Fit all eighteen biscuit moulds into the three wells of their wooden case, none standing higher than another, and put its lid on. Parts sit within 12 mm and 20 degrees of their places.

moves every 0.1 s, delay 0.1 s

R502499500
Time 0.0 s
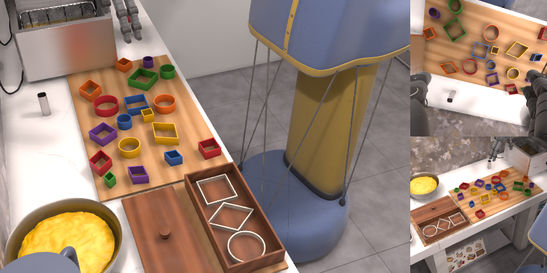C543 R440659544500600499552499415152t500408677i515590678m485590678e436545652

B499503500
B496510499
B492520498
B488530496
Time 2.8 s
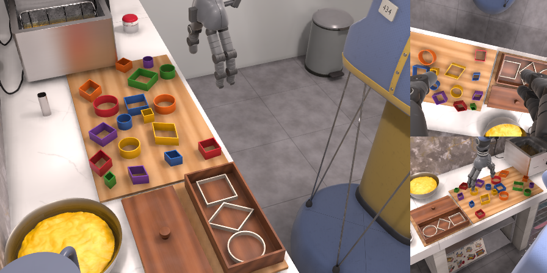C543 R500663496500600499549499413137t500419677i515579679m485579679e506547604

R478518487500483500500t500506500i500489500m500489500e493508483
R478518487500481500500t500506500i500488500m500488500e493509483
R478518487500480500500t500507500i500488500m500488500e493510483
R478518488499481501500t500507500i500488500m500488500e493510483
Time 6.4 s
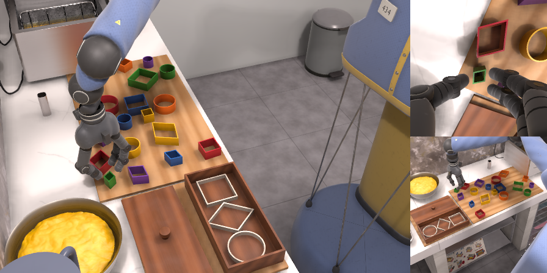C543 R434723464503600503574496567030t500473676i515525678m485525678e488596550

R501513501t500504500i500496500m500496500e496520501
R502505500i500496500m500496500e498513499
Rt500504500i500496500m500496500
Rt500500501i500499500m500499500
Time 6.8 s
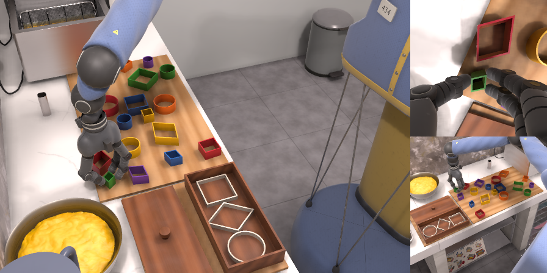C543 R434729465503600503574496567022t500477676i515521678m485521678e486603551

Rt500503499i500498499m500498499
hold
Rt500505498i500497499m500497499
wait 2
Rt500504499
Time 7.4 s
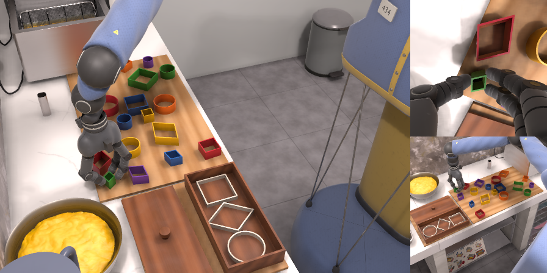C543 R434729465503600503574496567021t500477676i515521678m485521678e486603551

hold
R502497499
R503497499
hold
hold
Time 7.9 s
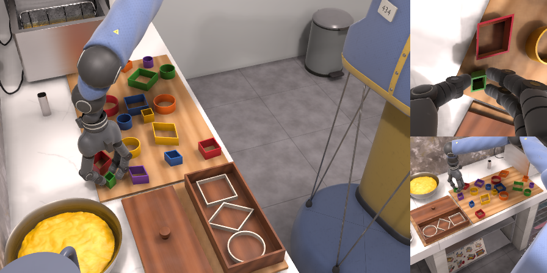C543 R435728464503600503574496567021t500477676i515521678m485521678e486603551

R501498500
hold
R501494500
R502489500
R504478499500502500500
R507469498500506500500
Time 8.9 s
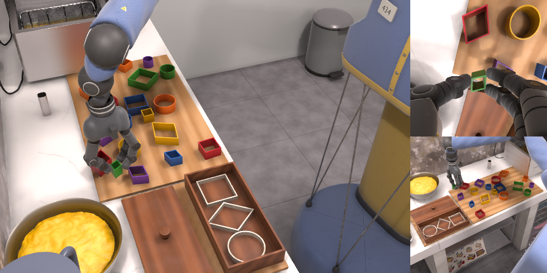C543 R445713461503600501587497549021t500477676i515521678m485521678e487596555

R541496484501518500500e501502495
R542498483500518500500e504494491
R542498484500518500500e504494491
R542498484500518499500e502502492
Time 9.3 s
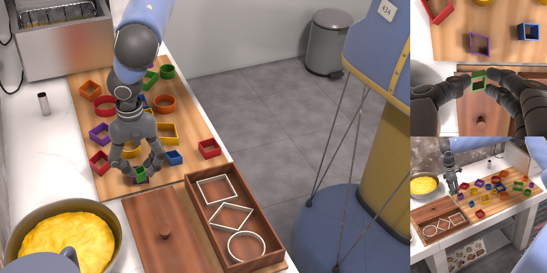C543 R460713454503600501596497528021t500477676i515521678m485521678e487594554

R541499485500519499500e500508493
R541500485500518500500e502504490
R541499484500518500500e505495487
R542498483500518499500e505497486
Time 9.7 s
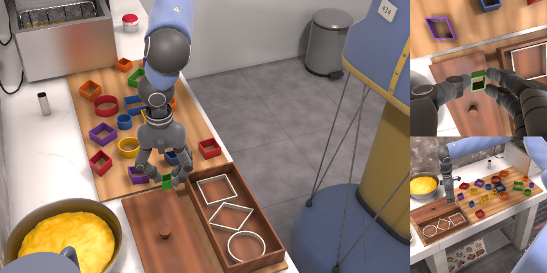C543 R479713447503600500600497497021t500477676i515521678m485521678e489592550

R542498484500518499500e503505487
R541500484500518500500e502510487
R541500484500518500500e503508485
R542499484500519500500e508496481
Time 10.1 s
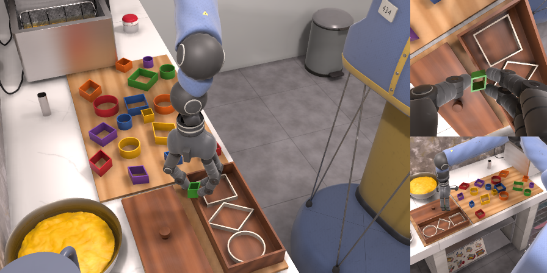C543 R496713440503600499596497471021t500477676i515521678m485521678e491594544

R541499485500518500500e509494481
R540500485500517500500e507502481
R532505488500515499500
R523511492500511499500
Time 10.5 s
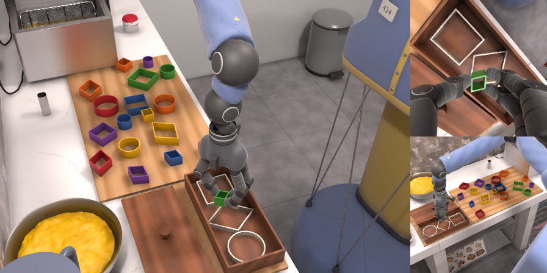C543 R511713434503600499587497450021t500477676i515521678m485521678e493592538

R513512495500506500500
R505509498
R502505500
hold
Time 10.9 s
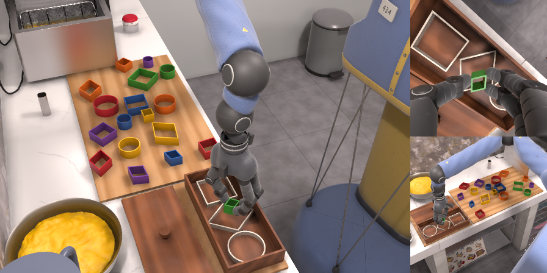C543 R515718433503600499582497444021t500477676i515521678m485521678e493597535

hold
hold
R500502500
R500505500499500500500
R501510501
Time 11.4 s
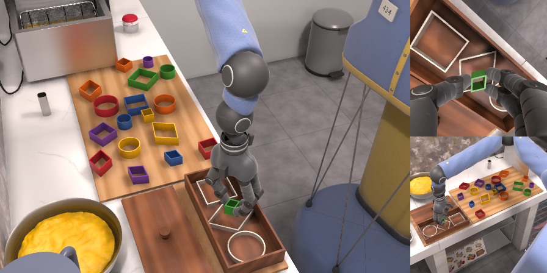C543 R515719433503600498583497444021t500477676i515521678m485521678e493598535

R501512501499500500500
R501512500499500500500
R501509500
R502506500499500500500
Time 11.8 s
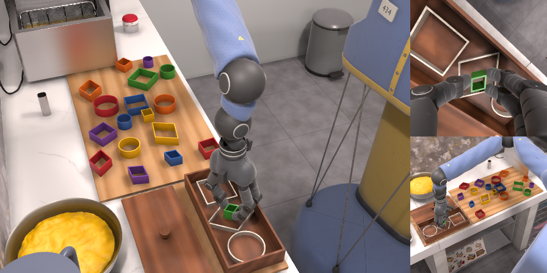C543 R515724433503600497583496444021t500477676i515521678m485521678e492601536

R501503500
hold
hold
hold
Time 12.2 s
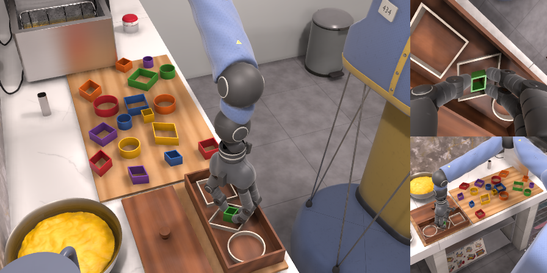C543 R515726433504600496583495444022t500477677i515521678m485521678e491603536

Rt500502500i500498500m500498500
Rt500499500i500499500m500499500
Rt500499500i500502500m500502500
Rt500498500i500503500m500503500
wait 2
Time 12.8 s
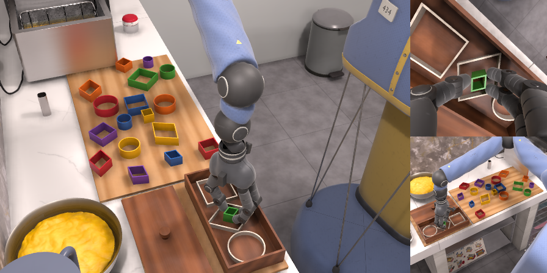C543 R515726433504600496583495444026t500475677i515524678m485524678e491603536

hold
Rt500499500
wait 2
R502494499t500492500i500508500m500508500
R501487501t500490500i500511500m500511500e502492500
R498479507e500486508
R495475517e496485518
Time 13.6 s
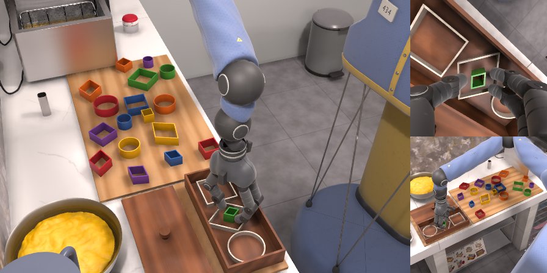C543 R514723433503600496583495444043t500466677i515532678m485532678e492599538

R489480532e491488531
R484490544501499500500e487493542
R481497551e486498548
R481498551e488498548
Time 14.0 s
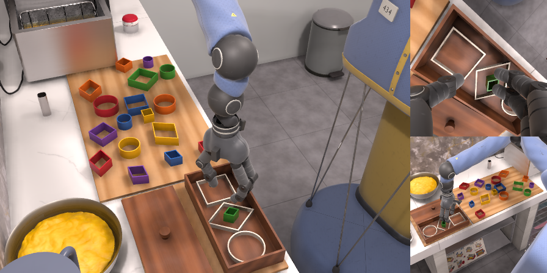C543 R509716448503600496583496444048t500464677i515535678m485535678e487594555

R481498551501499499500e489499550
R482499550e491499550
R481499551501499500500e493500551
R482499551e496499549
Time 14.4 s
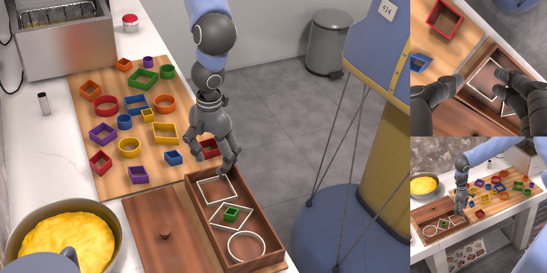C543 R500716470504600497584495445048t500464677i515535678m485535678e483593577

R481498551
R481498551501499500500
R481499551e501502551
R482499551e503502551
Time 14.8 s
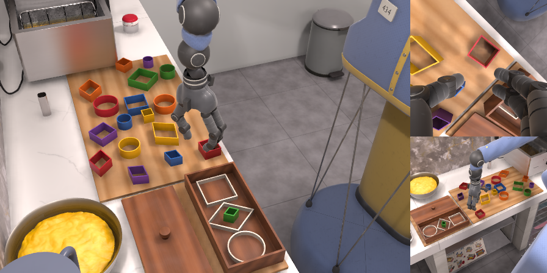C543 R492716493503600497584495447048t500464677i515535678m485535678e483593600

R481498551501499500500e505501550
R481498551e507502550
R481499551e509503549
R481499551501499501500e510506549
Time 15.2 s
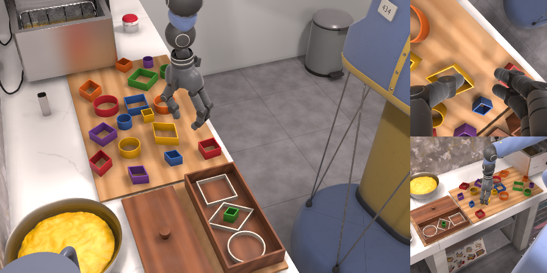C543 R483716515504600497585495447048t500464677i515535678m485535678e487593622

R481498551e512505548
R482499550e513506545
R482498551501499500500e515506545
R481498551e516507544
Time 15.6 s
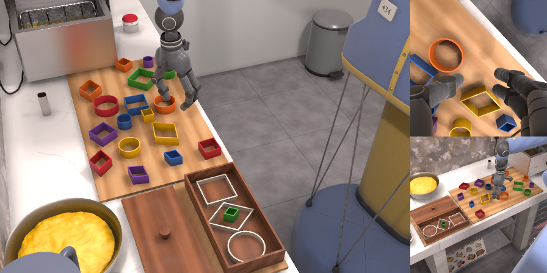C543 R475716537503600497586496448048t500464677i515535678m485535678e493595642

R481498551e517508542
R481498551e518509540
R481498550501499501500e518509537
R481499551e519510537
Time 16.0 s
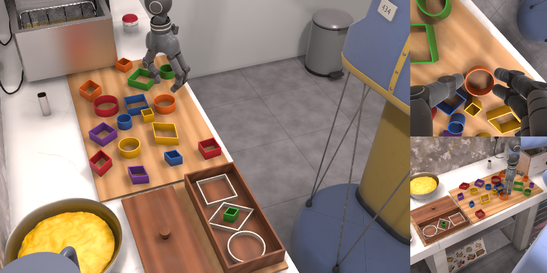C543 R467716556503600497586496449048t500464677i515535678m485535678e499598656

R481498550e519510534
R481499551501499500500e519511532
R481498551e519511530
R481498550e518511527
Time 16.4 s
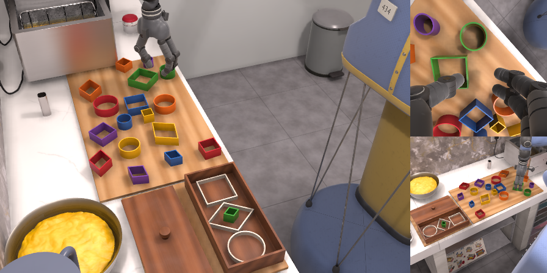C543 R459716578503600498587496450048t500464677i515535678m485535678e508602671

R482500548e516511523
R484503544501499501500e514510519
R487508536
R491511526
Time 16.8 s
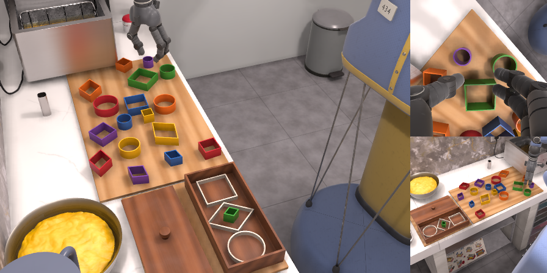C543 R451717599503600498587496451048t500464677i515535678m485535678e515606682

R496511514
R499508506
R500504501
R501500499
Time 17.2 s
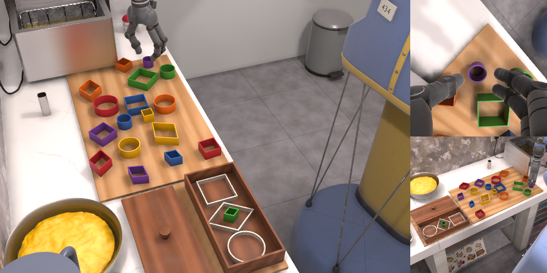C543 R448722607503600499587497451049t500464677i515535678m485535678e517609685

hold
hold
hold
hold
R501502501t500506500i500494500m500494500
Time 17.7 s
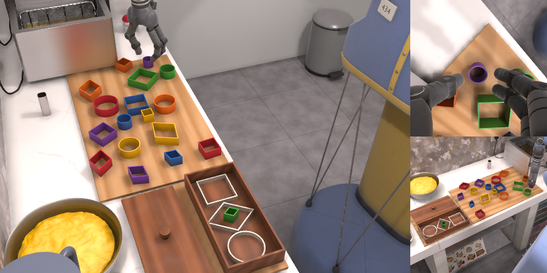C543 R448722607502600499587497451049t500464677i515535678m485535678e517609685

R500505502
R501510502t500506500m500494500
R501512501t500506500i500494500m500494500
R502510501t500506500i500495500m500494500
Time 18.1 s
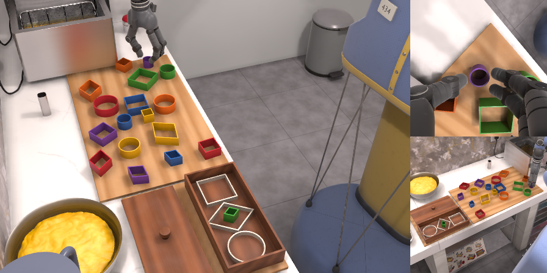C543 R448726608503600499587497451036t500471677i515529678m485529678e517610685

R501504500t500506500i500494500m500494500
R502501499t500501500i500499500m500499500
Rt500503499i500497499m500497499
Rt500505498
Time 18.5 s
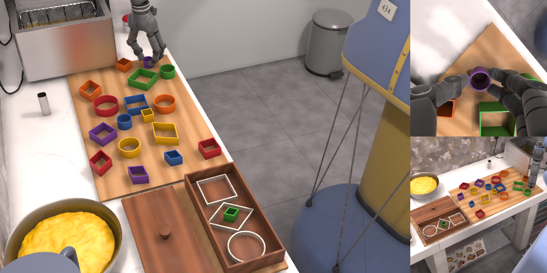C543 R448728608502600499587497451029t500474677i515525678m485525678e517611684

R501499500t500506498i500496499m500496499
Rm500496499
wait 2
R501493499
R501486499
R503475496500499500500e502492501
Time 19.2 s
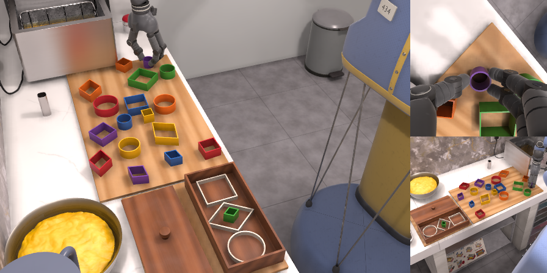C543 R448727608502600499587497451028t500475677i515525678m485525678e517611685

R505467491500498500500e501488499
R510467476500496500500e494486490
R515475461501495500500e487486482
R519485451501494500500e482487476
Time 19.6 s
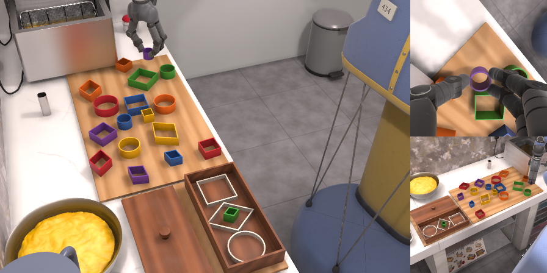C543 R450715601502600499589498455028t500475677i515525678m485525678e515605681

R520494449500494499500e481488474
R521498449500494499500e480489471
R521499450500494500500e480490469
R521498449499494500500e480492467
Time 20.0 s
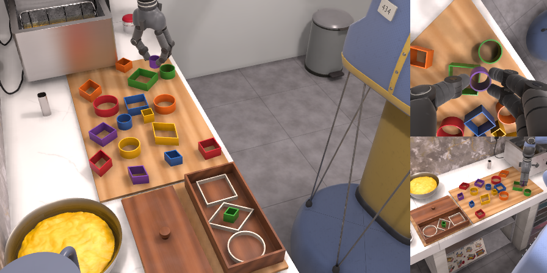C543 R457713582502600500592498462028t500475677i515525678m485525678e509601672

R520498449499494500500e481492467
R521499449499494499500e481492465
R521499448499495499500e481492462
R520498449500495500500
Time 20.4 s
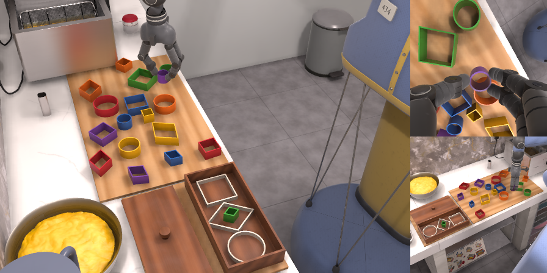C543 R466713560502600500596498471028t500475677i515525678m485525678e500596657

R521498449500494500500
R521498449499494500500e484496457
R521498449499494500500e486494457
R521499449499494500500e487495455
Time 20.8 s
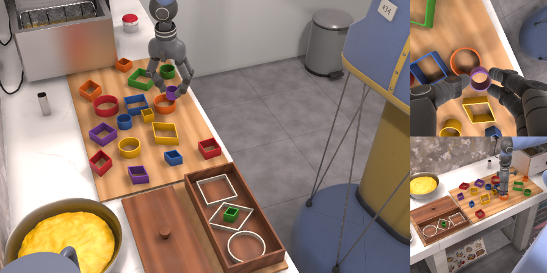C543 R474713538503600501598498478028t500475677i515525678m485525678e492592638

R520498449499494500500e488497454
R520498449500494500500e489498453
R520499449500494500500e491499452
R521499449499495500500e493500452
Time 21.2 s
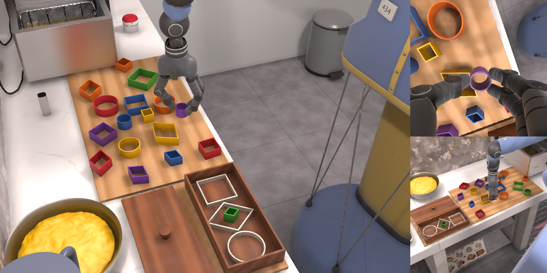C543 R483713514503600501599498488028t500475677i515525678m485525678e486589611

R521498449499495500500e495499452
R521498449499494500500e497499451
R520499449500494500500
R520499449500494500500
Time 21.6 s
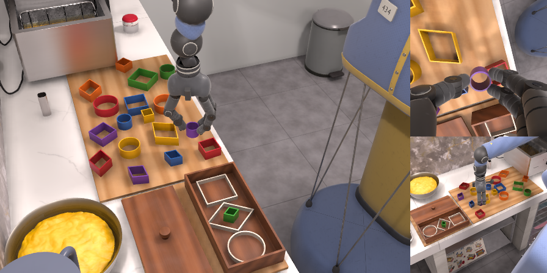C543 R490713495503600501600497495028t500475677i515525678m485525678e485588595

R520499448499494500500
R521498448499494500500e504502451
R521499449500494500500e507500449
R521498449500494500500e509501449
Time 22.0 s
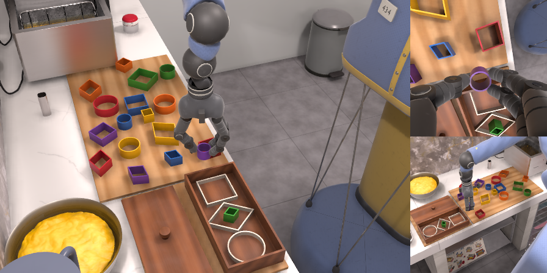C543 R498713473503600501600497504028t500475677i515525678m485525678e485588573

R521499449499495500500e510503452
R520498449499495501500
R521499449499494501500
R521499449500494500500
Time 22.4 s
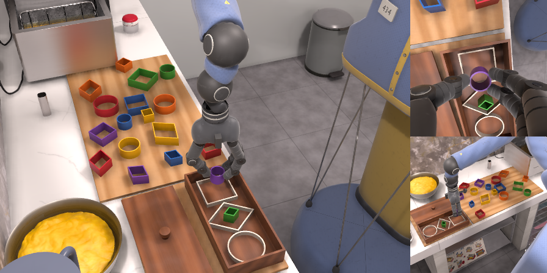C543 R506713451503600502599497512028t500475677i515525678m485525678e490588550

R521499449500494500500
R521499449499494500500e522504450
R520500450499494501500
R519502452499495501500
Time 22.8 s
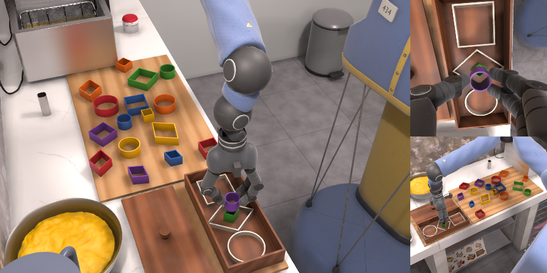C543 R515713429503600502598496521028t500475677i515525678m485525678e498590529

R518507457499495500500
R513514469499496500500
R508519483
R503517494499499501500
